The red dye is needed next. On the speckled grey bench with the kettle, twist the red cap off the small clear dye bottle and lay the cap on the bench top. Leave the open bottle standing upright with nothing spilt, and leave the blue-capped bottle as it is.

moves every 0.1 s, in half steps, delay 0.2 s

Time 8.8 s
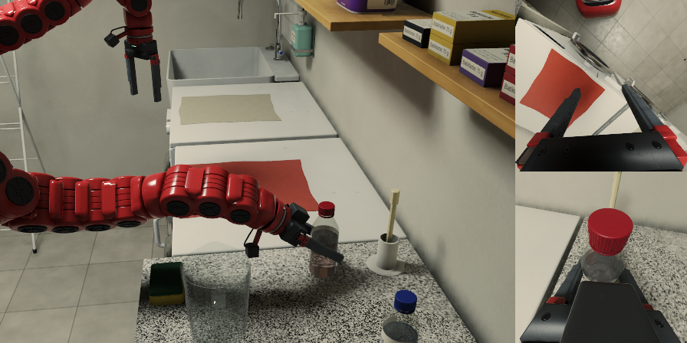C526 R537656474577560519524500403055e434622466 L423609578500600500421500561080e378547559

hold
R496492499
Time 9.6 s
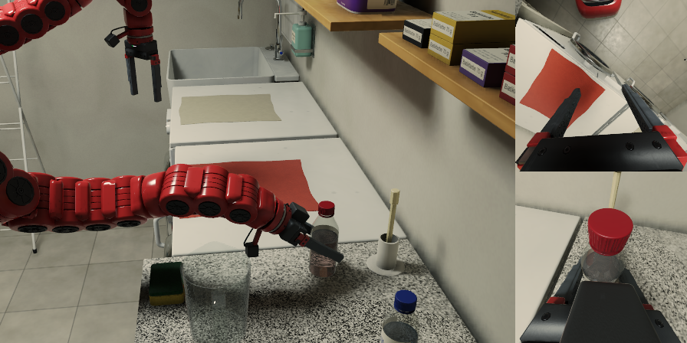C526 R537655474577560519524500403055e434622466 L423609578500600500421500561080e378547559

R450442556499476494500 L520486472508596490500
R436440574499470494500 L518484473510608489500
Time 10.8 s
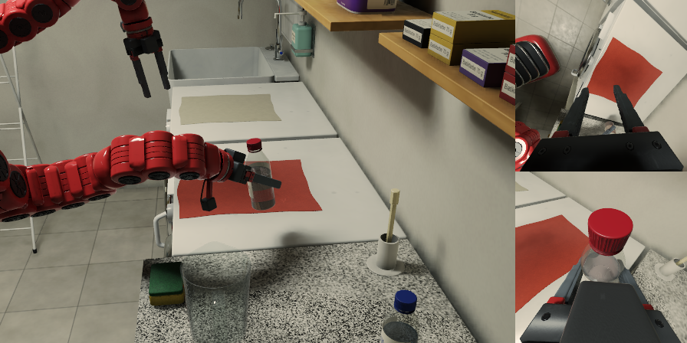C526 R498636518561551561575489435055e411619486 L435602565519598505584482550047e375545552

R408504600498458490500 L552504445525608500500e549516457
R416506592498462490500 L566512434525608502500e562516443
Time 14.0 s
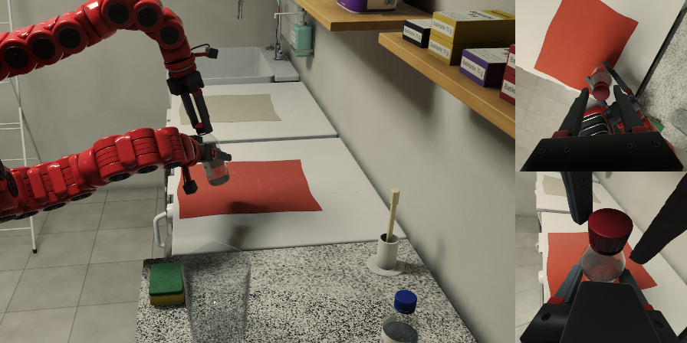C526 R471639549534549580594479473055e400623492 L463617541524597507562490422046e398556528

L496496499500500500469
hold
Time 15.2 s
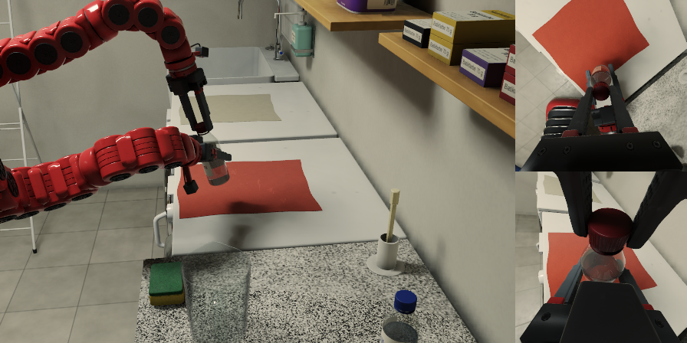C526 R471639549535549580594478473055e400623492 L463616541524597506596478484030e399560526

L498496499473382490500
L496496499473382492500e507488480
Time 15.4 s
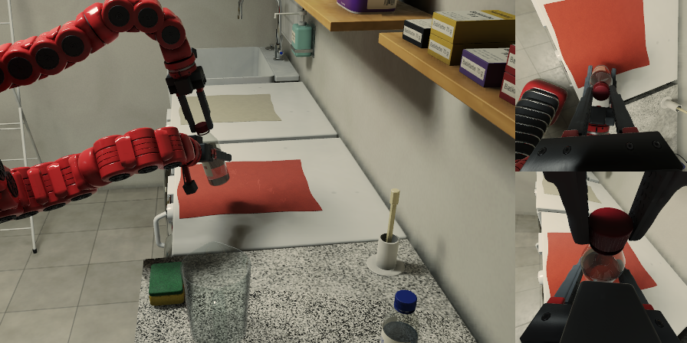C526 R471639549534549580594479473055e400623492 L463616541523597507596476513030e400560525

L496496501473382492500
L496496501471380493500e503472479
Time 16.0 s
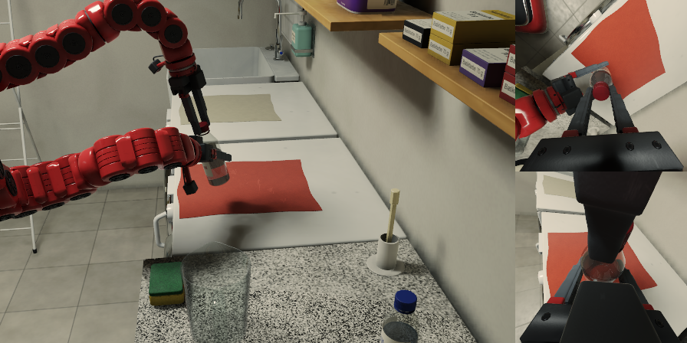C526 R471639549534549580594479473055e400622492 L463616541523597506523489597030e401556520

L496496499473382492500e500494500
L496496499473382492500e501502506
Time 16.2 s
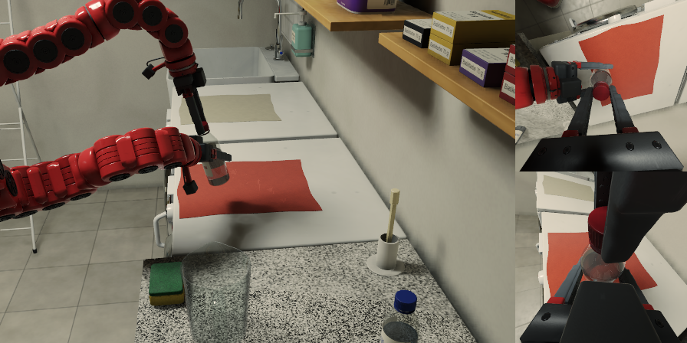C526 R471639549534548581594479473055e400622492 L463616541523597506476500597030e401555519

L496498501473382492500
L496494501471380493500e499496504
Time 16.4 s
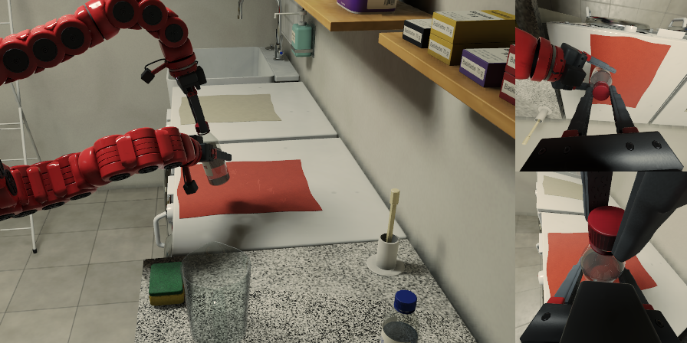C526 R471640549534548581594479473055e400623492 L463616541523597506442509581030e401555520

L496494499471380493500
L496496499473380492500e500500500
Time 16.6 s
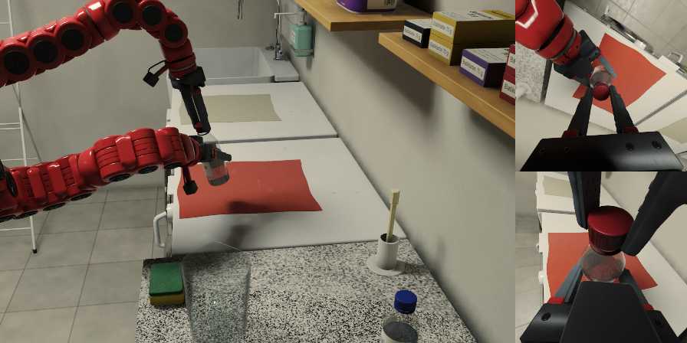C526 R471639549534549580594479473055e401622492 L463616541523597506422515560030e401554520

L496494499473382492500e499498496
L496494499473382492500e501504504
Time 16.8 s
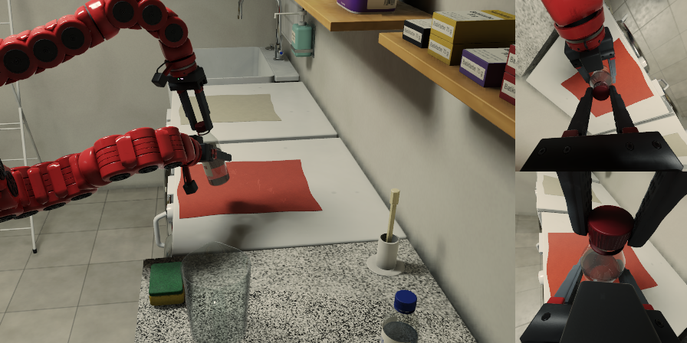C526 R471639549534549580594479473055e401622492 L463616541523597505405521525030e401554520

L496494499471382493500
L496496499471382493500e500486500
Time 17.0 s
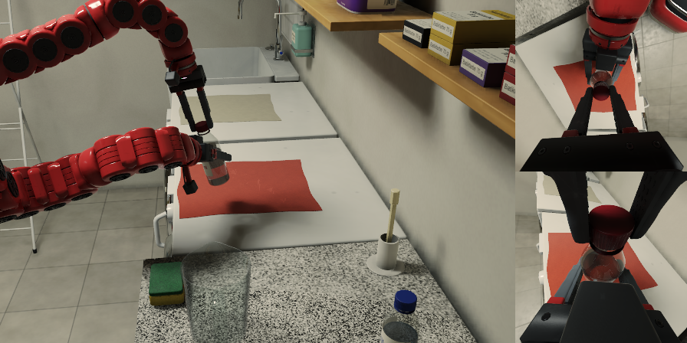C526 R471639549534549580594479473055e401622492 L463616541523597506404524486030e401555520

L496494499473382492500e499498496
L496494499473384492500
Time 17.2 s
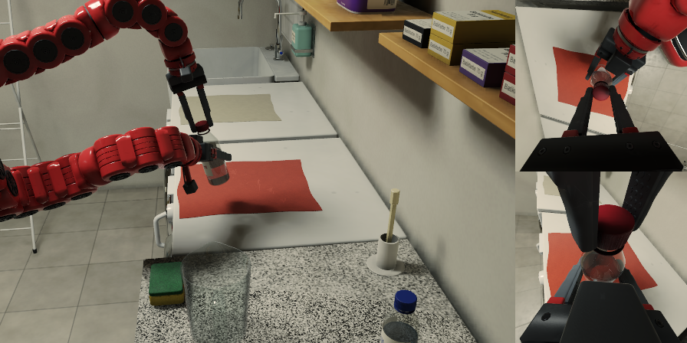C526 R471639549534549580594479473055e401622492 L463616541523597505417523449030e401554519

L494496501475398492500e501496504
L496494499480420493500e499504502
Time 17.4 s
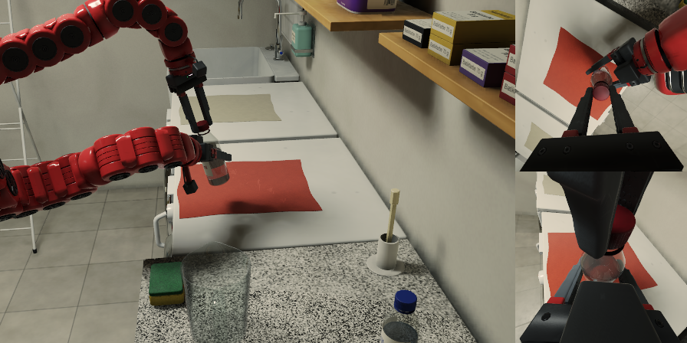C526 R471639548534549580594479473055e400623492 L463616541523597506443519420030e401554519

L496494499489452497500
L495494497
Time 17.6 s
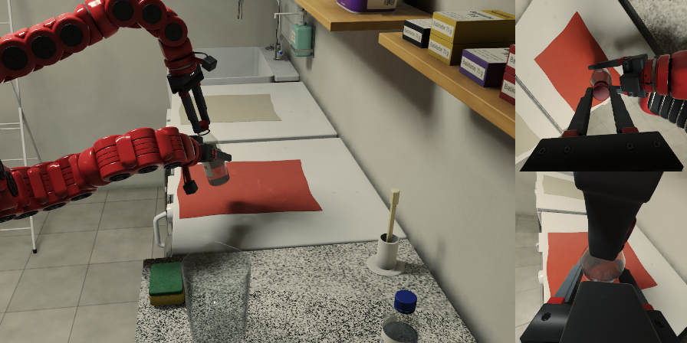C526 R471639549534549580594479473055e400622492 L463615541524597506472513405030e401555519

hold
hold
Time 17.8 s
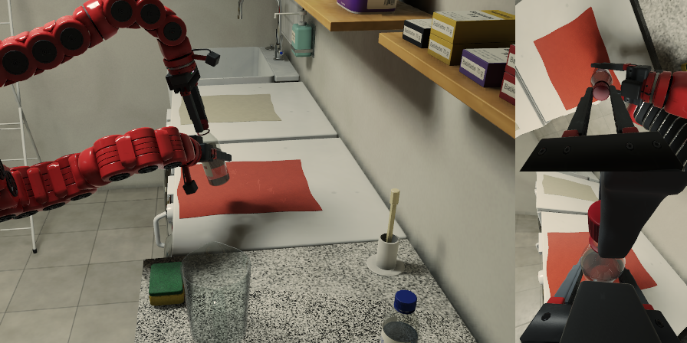C526 R471639549534549580594479473055e400623492 L463615541524597506485510402030e401554519

hold
hold
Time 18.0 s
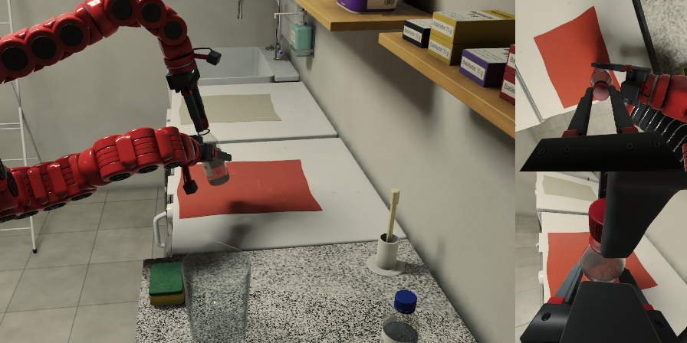C526 R471639549534549580594479473055e400623492 L463615541523597506486510401030e401553519

L491486498
R500496498 L489474497
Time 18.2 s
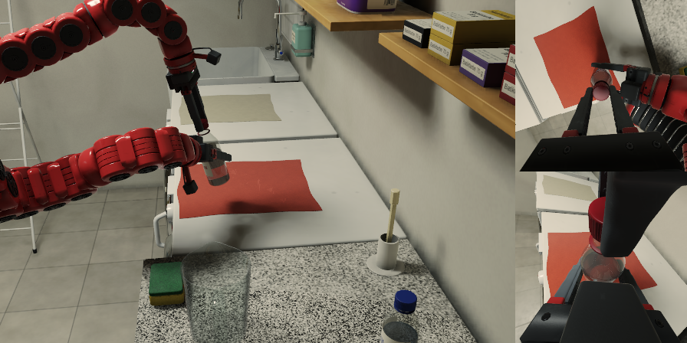C526 R471639549534549580594479473055e400623492 L463615541523597506486510402030e401553519

R506496490500504500500 L491472496
R517496477500506500500 L495478497
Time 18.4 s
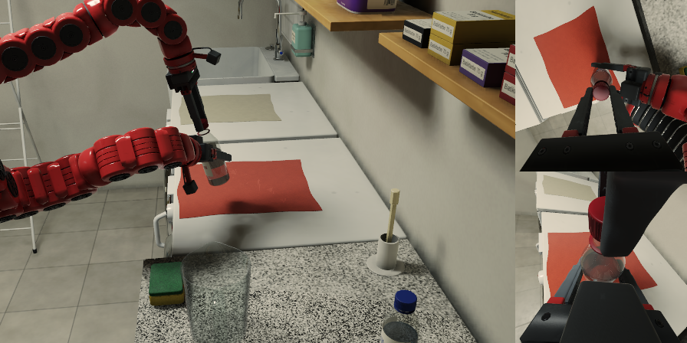C526 R471639549534549580594479473055e401623492 L463614541523597506486510401030e400554519

R535494458500512502500 L495474497497502497500
R551494442501520504500 L499460490494506491500
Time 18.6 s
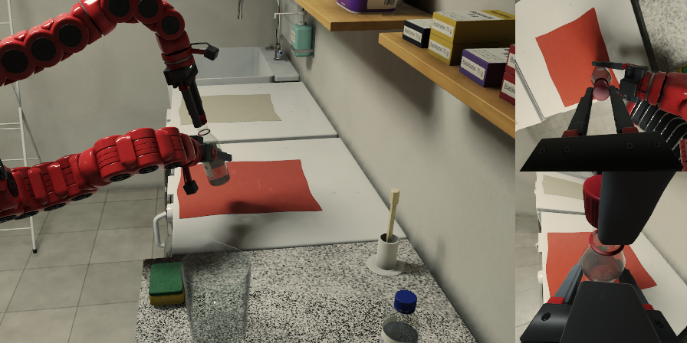C526 R472639547536549580593479471055e401623491 L462611541523597506486510402030e400552518

R566492425501528506500e529492482 L509444471493508489500
R577490412502534508500e532488481 L515436453491510490500
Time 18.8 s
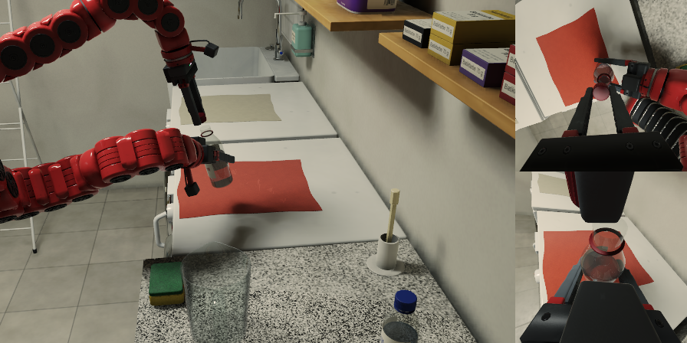C526 R477639542539549578592480466055e403623490 L462608540526596504484509402030e399552519

R583490404502538510500e536486480 L523442430494510491500
R584492400502540510500e536490478 L527460419494510493500
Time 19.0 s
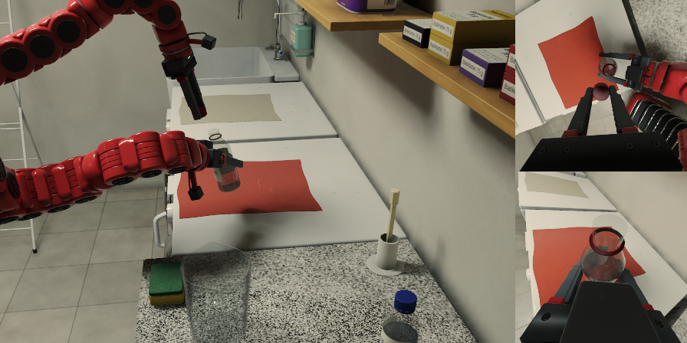C526 R482639537544549575589482459055e406622488 L463604538528596502483507402030e399548518

R584494402502542508500e538492480 L524480417497508495500
R584498400502542508500e540494477 L521488429497506495500
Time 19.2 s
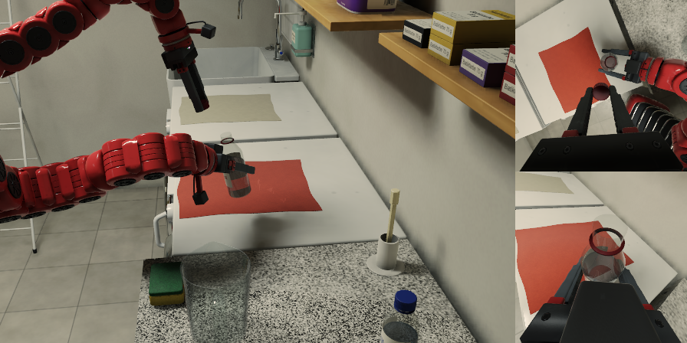C526 R490638528551550570584486448055e410621486 L466598531531595499479506402030e400544515

R582502403502542508500e540494477 L515494445499504494500
R578506402502540510500 L509498461497504497500
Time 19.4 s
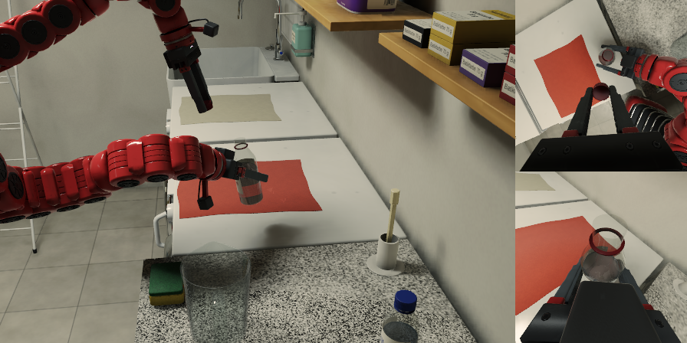C526 R501638516560552561575489435055e414620484 L469597522533594497477505403030e400544511

R578510402502540508500 L502498477
R578516400502540508500
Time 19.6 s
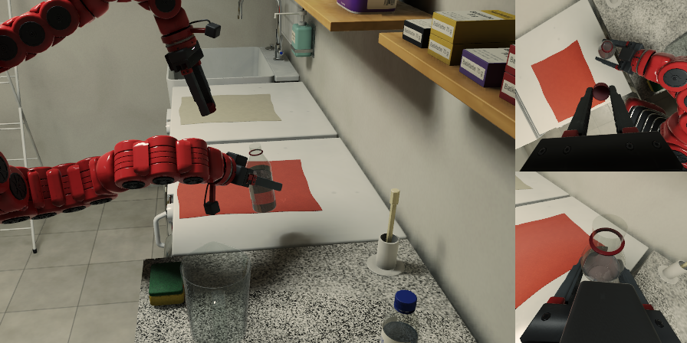C526 R507639510565553555569491428055e418619481 L471597518534594496476505403030e401545509

R577524404502538508500
R577526404502538508500
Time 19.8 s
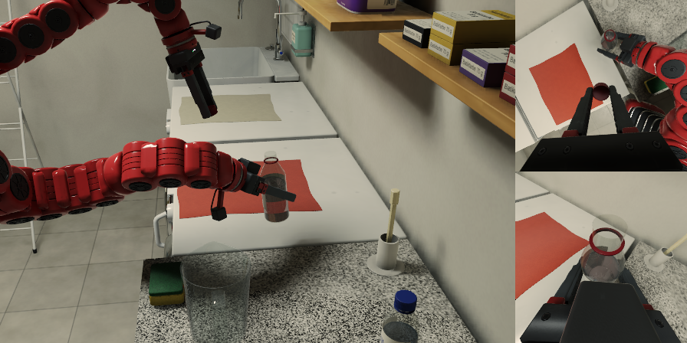C526 R515641500570554547559494420055e422620478 L471597517534594495475504403030e401544508

R565532415502534508500
R556532422501530506500
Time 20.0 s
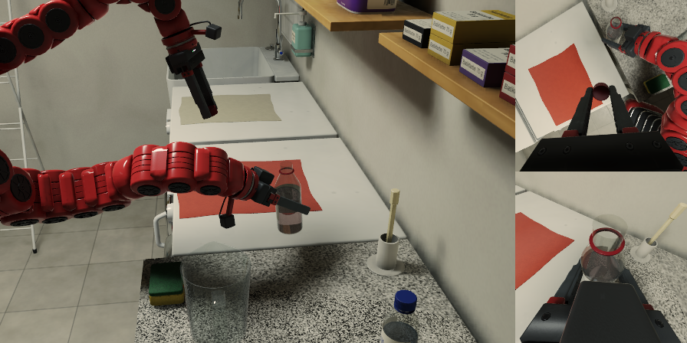C526 R523643492573556539549496413055e427620474 L471597516534594495475504403030e401544508

R542532440501524506500
R533532452501520504500
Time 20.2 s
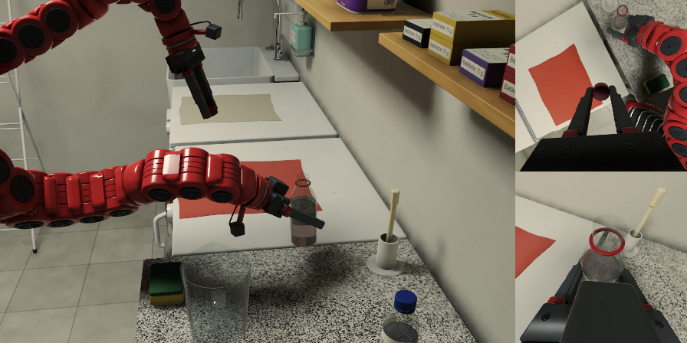C526 R529647484575558531539498408055e431621470 L471597516534594495475504403030e401544508

R521530468501516504500 L496498499
R511526479500512502500
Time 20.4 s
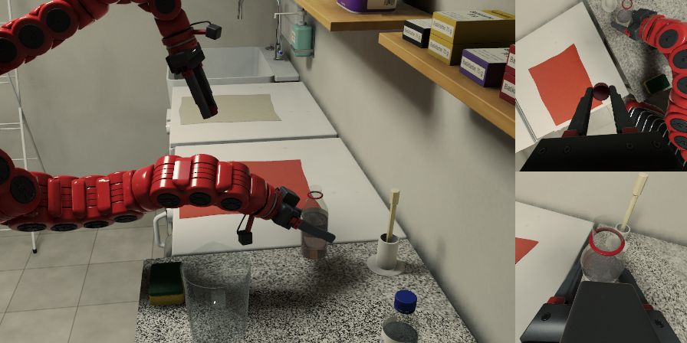C526 R535651477577559524531499405055e433621467 L471597516534594495475504403030e401544508

R503516489500508502500
R499510496
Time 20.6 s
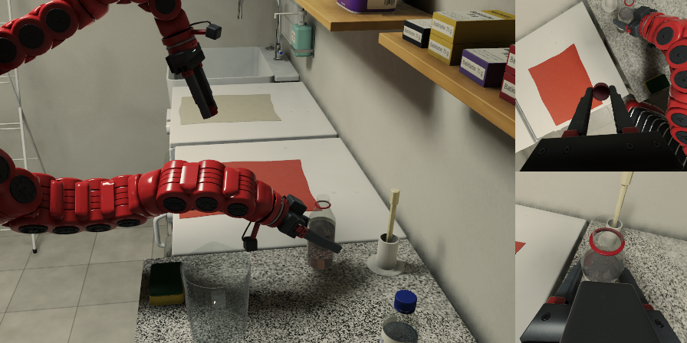C526 R536653475577560522528499404055e434622466 L471597516534594495475504403030e401544508

R498504499500502500500
hold
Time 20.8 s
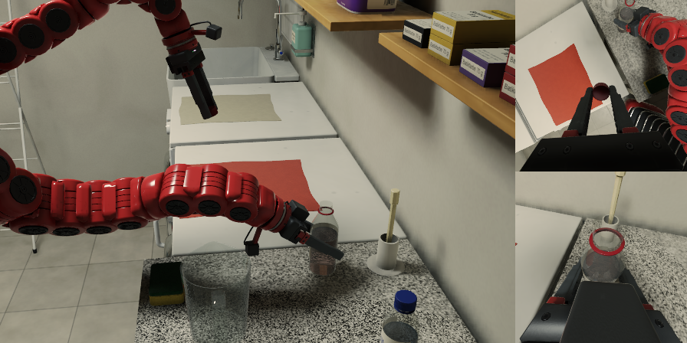C526 R537655474577560520525499403055e435623465 L471597516534594495475504403030e401544508

hold
hold
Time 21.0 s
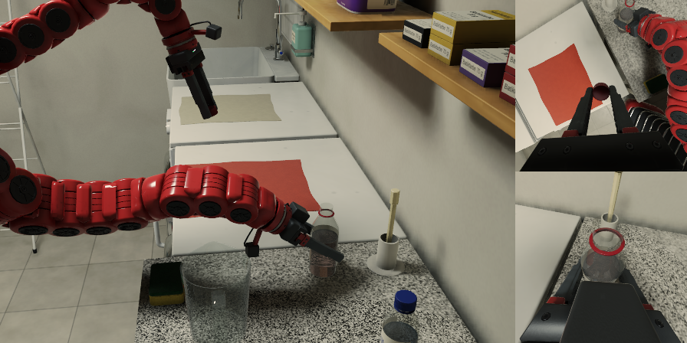C526 R537656474577560519525499403055e434623465 L471597516534594495475504403030e401544508

hold
hold
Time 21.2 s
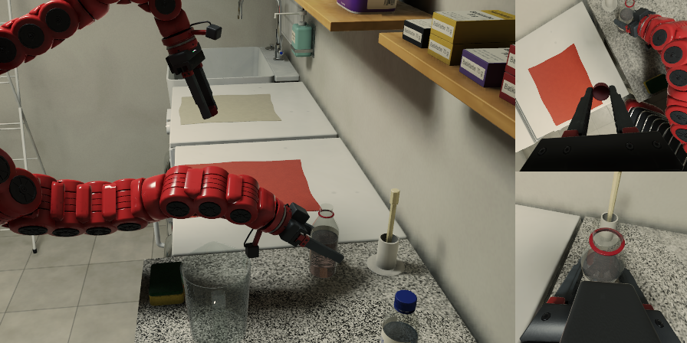C526 R537656474577560519525499403055e434623465 L471597516534594495475504403030e401544508

R496496501500500500525
hold
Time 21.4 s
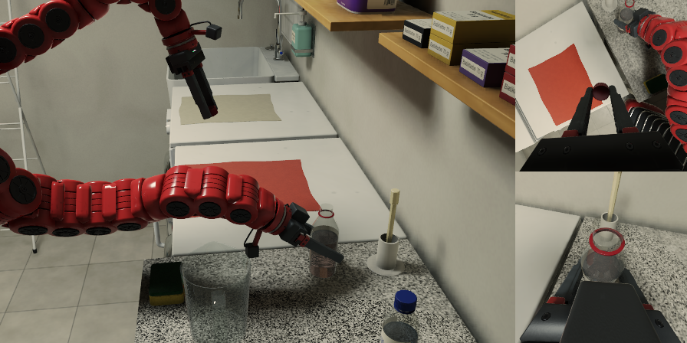C526 R537656474577560519525499403055e434623465 L471597516534594495475504403030e401544508

hold
hold
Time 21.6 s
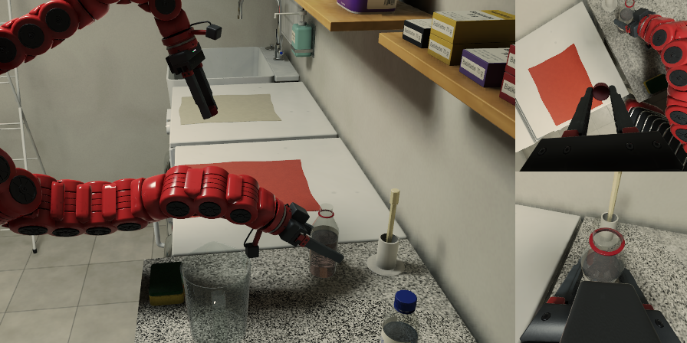C526 R537656474577560519525499403058e434623465 L471597516534594495475504403030e401544508

hold
hold
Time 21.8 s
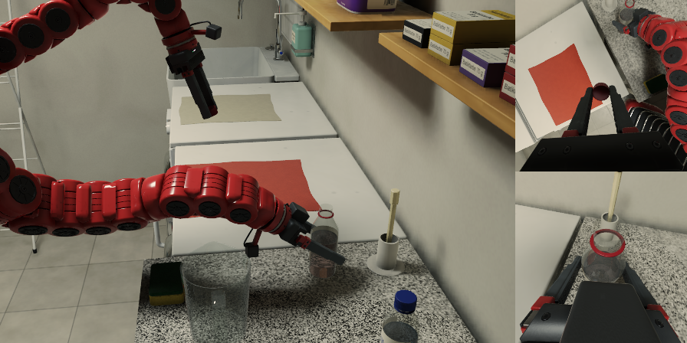C526 R537656474577560519525499403080e434623465 L471597516534594495475504403030e401544508

hold
hold
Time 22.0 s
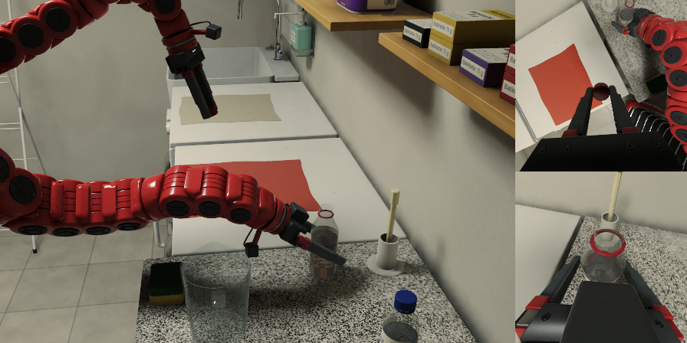C526 R537656474577560519525499403080e434623465 L471597516534594495475504403030e401544508

hold
hold
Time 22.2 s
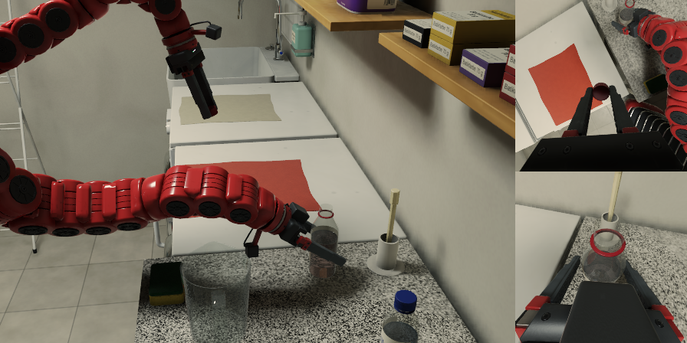C526 R537656474577560519525499403080e434623465 L471597516534594495475504403030e401544508

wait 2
R489488497 L496504493
R471474493e482490517 L497518482e501536489
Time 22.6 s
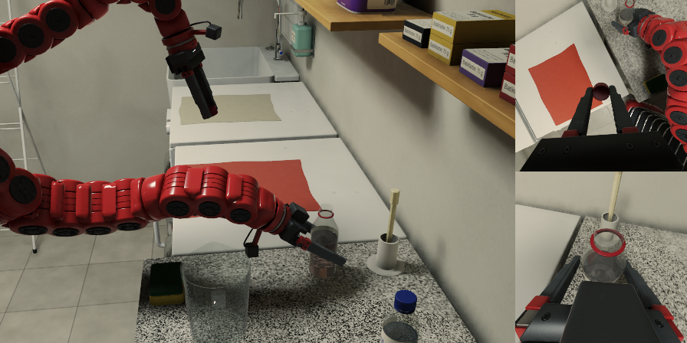C526 R537656474577560519525499403080e434623465 L471597516534594495475504403030e401544508

R447456487 L497536466e504552474
R425440482e475490523 L497556449502500500500e503556456
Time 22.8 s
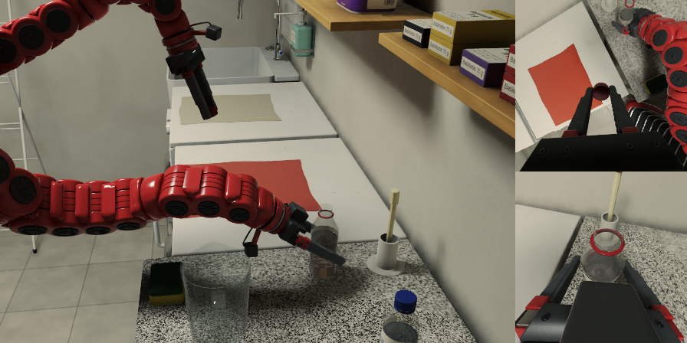C526 R535654474577560519525499403080e433623467 L471598515534594495475504403030e401547508

R425420480500496500500e466472527 L500568434501506498500e497554441
R440402484500486500500e490456509 L501580423503512495500e491558434
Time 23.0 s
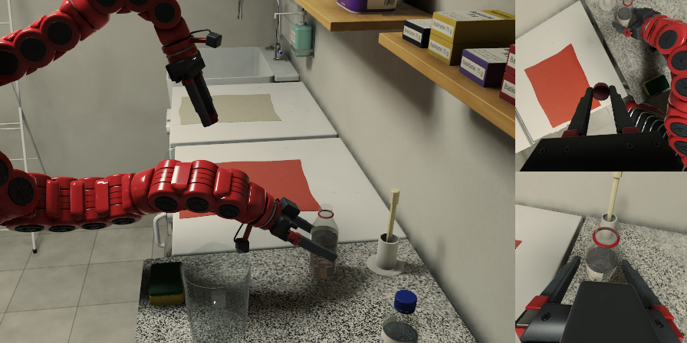C526 R528649472577560520525500403080e429622470 L472603511534594495475504403030e401552504

R468394488500476500500e525440483 L500590419503516495500e488564435
R500388494500470500500 L500592419505514495500
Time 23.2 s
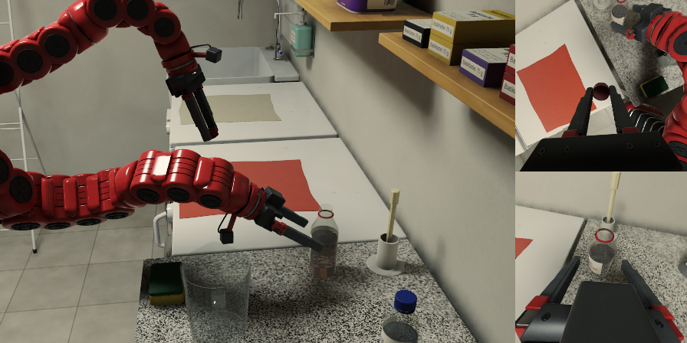C526 R521638470577560524530500405080e426618472 L472613502535594494470505405030e401557498

R526386497500468500500 L502592421503512495500
R543384497500468500500 L501594421503510495500
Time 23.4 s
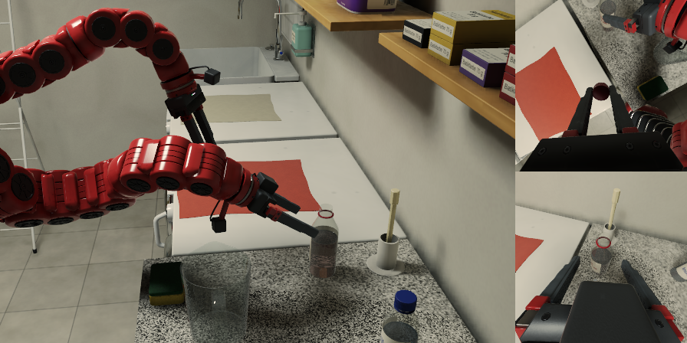C526 R521631470575560529537500407080e430612469 L472619497536593493467506406030e400563492

R553390499500468500500 L499592422501510496500
R565402502500466500500 L497592424501510496500
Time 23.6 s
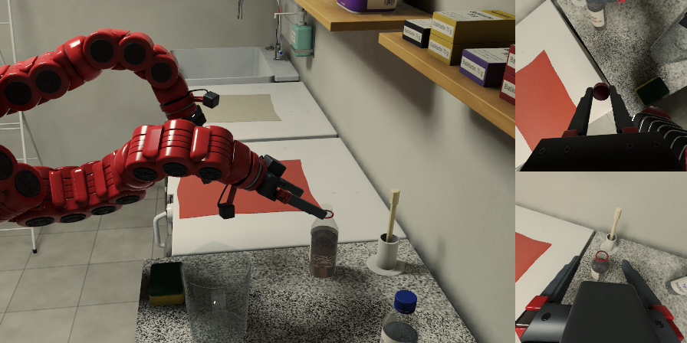C526 R526621470572560536546500411080e438605462 L473628490536593493464507407030e399571488

R569422503500468500500e583428363 L498592426501510496500
R568450499500472500500e579434364 L498596428501510496500
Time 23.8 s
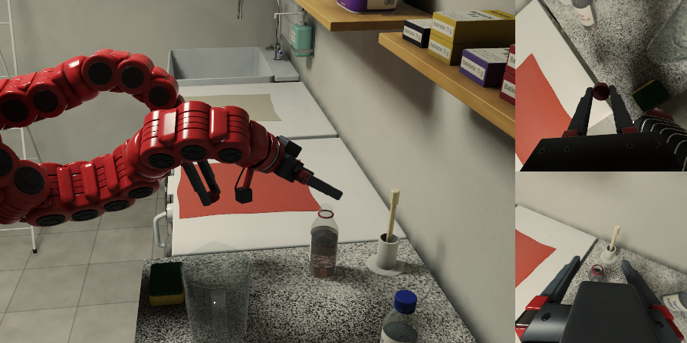C526 R532611471567560543555499416080e446597452 L473637483537593492461508408030e398577484

R563468496502478500500e566438388 L499592432501508496500
R550480495504484499500e549438415 L502584442500508494500
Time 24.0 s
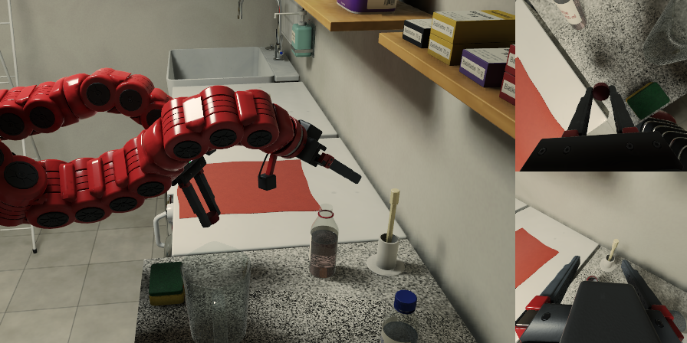C526 R539606472563561549563499422080e454590440 L473646476537592492458509409030e397583481

R533482494504490499500e532450446 L498574453501508496500
R515488494 L497560466501508496500
